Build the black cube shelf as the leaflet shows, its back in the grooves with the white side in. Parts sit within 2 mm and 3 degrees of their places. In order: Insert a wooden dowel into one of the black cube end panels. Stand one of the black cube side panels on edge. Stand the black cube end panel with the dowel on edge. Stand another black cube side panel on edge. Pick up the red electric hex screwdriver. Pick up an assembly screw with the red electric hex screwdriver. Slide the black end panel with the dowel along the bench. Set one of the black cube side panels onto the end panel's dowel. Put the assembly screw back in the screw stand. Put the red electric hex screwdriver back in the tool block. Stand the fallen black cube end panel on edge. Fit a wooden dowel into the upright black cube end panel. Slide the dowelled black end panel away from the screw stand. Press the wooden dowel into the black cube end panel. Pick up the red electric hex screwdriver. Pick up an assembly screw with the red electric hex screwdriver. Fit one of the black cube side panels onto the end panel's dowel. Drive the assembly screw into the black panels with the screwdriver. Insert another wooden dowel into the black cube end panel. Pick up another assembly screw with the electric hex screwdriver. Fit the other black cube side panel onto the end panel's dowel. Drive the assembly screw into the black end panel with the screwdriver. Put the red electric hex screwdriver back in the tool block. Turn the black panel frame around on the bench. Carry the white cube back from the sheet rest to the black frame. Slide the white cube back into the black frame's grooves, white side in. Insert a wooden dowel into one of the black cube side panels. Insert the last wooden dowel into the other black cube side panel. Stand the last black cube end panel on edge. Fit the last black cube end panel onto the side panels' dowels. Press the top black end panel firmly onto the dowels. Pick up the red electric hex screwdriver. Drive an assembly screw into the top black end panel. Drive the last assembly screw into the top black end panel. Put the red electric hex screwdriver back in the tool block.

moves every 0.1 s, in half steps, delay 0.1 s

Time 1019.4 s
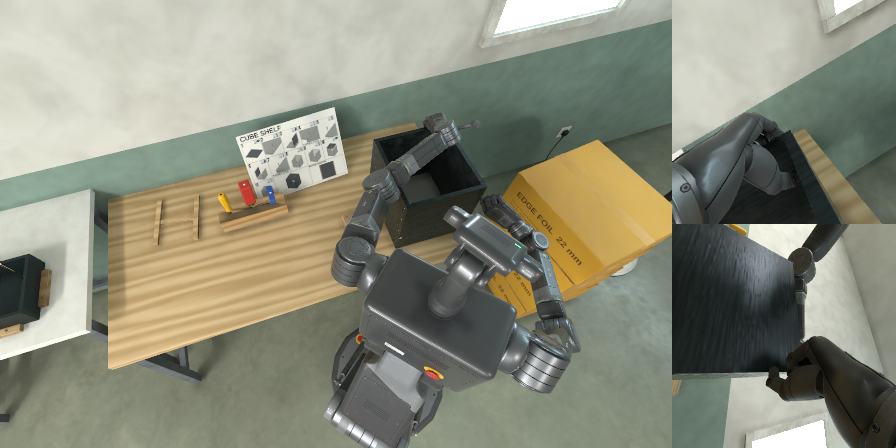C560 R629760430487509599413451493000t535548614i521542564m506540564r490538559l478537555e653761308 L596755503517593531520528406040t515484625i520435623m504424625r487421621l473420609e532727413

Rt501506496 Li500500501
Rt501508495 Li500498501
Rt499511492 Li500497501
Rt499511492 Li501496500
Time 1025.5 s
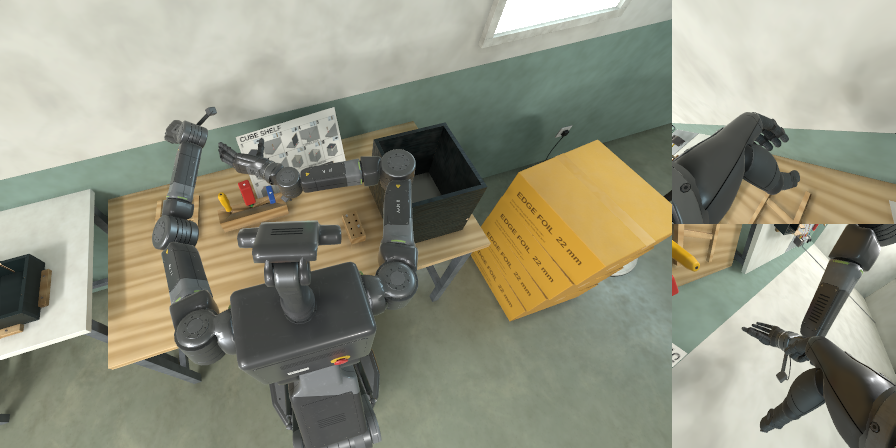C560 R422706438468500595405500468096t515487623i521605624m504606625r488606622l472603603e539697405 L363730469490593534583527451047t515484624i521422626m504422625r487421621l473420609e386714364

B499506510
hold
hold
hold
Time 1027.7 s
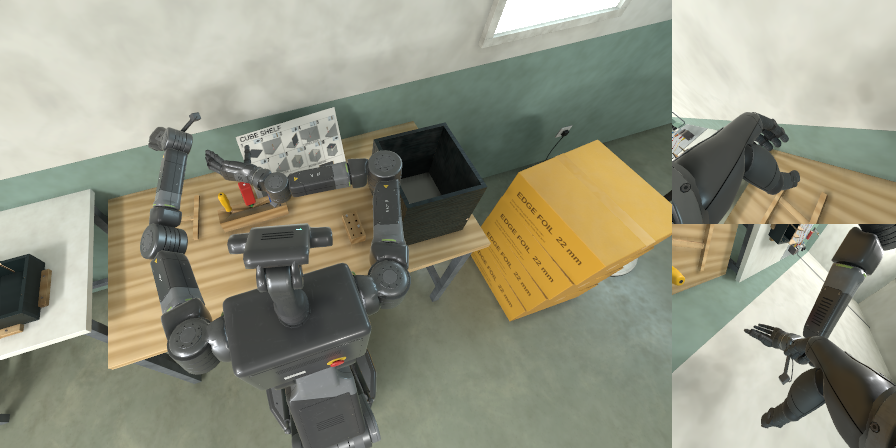C560 R415710435464500593407500464093t515494624i521600625m504603625r488603622l472599605e532700406 L355730464488593534584528454047t515484624i521422626m504422625r487421621l473420609e381714359

R501608496t500503500r500496500e498582493
R501606496t500501500m500498500e496580489
R502608494e497580485
R504610495e498584480
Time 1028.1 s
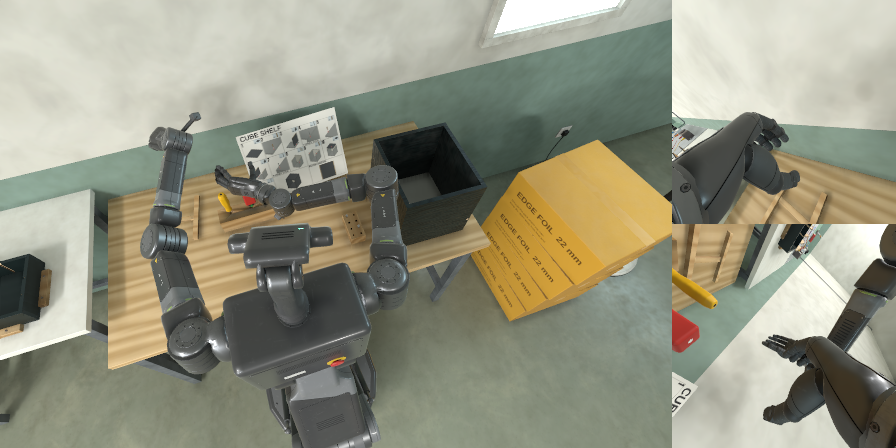C560 R415727435465500594406500465083t515499624i521596625m504597625r488597622l473593608e531715405 L355730464488593534584528454047t515484624i521422626m504422625r487421621l473420609e381714359

R502608494e498580478
R503610497e496580473
R503608497e494576469
R503608497e491572467
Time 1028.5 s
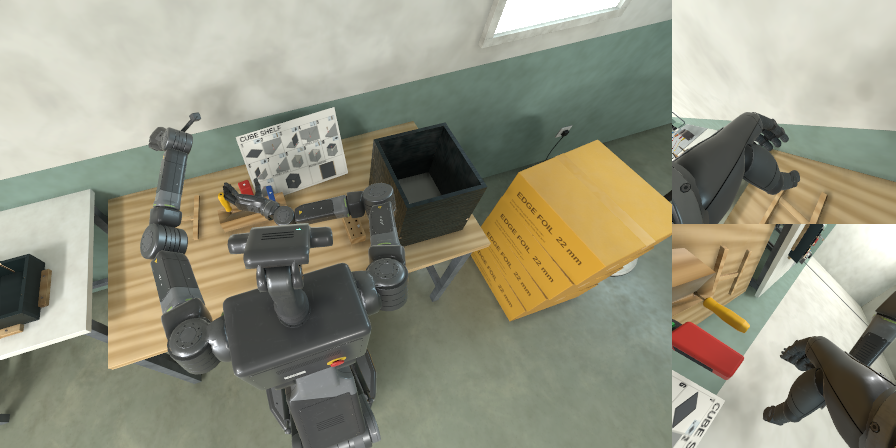C560 R415751434464500593407500464082t515499624i521595625m504595625r488596622l473593608e531731401 L355730464488593534584528454047t515484624i521422626m504422625r487421621l473420609e381714359

R502608494e489568466
R502604494e486562466
R503586497e485548470
R501562498500498500500
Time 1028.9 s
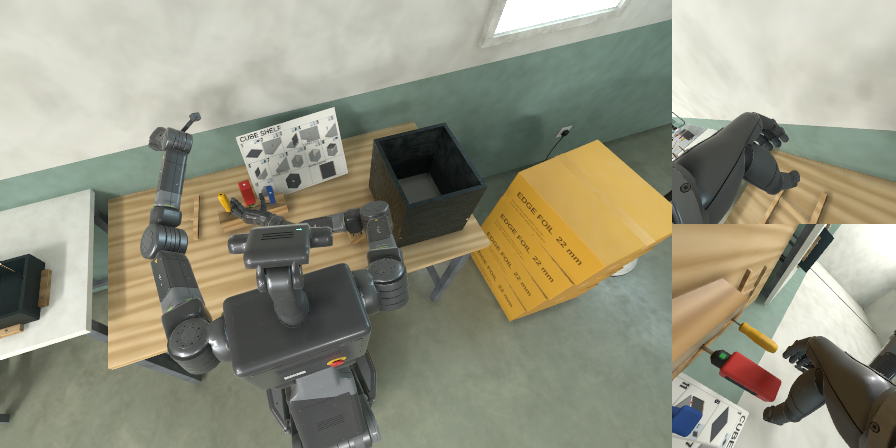C560 R415770434464500593407500464082t515499624i521595625m504595625r488596622l473593608e529744394 L355730464488593534584528454047t515484624i521422626m504422625r487421621l473420609e381714359

R501534498
R501512498
hold
hold
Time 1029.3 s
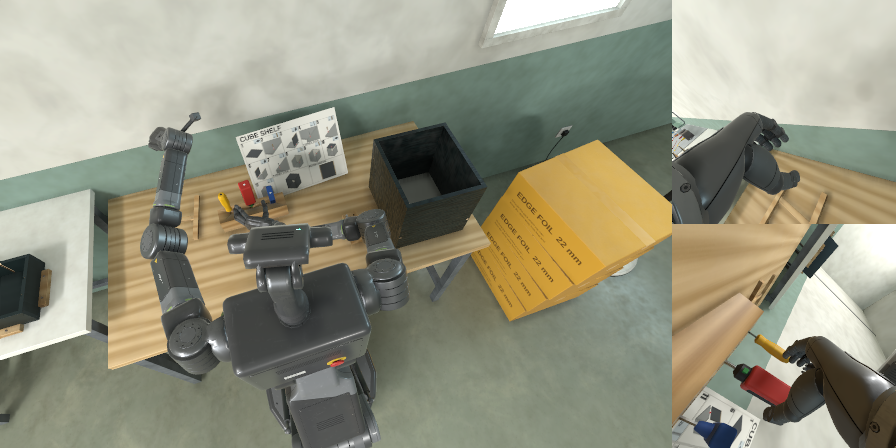C560 R415781433464500593407500464082t515499624i521595625m504595625r488596622l473593608e527749391 L355730464488593534584528454047t515484624i521422626m504422625r487421621l473420609e381714359

hold
hold
hold
hold
R501496498
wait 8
R498498512500498500500
R493498528500496500500
R487498548500496500500
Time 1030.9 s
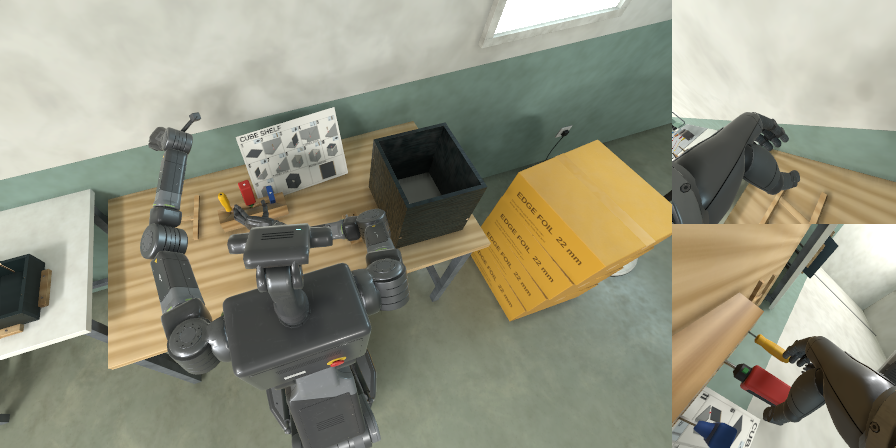C560 R415781434464500593407500464082t515499624i521595625m504595625r488596622l473593608e527749391 L355730464488593534584528454047t515484624i521422626m504422625r487421621l473420609e381714359

R481498559500496500500
R476496565
R474496564
R476498555
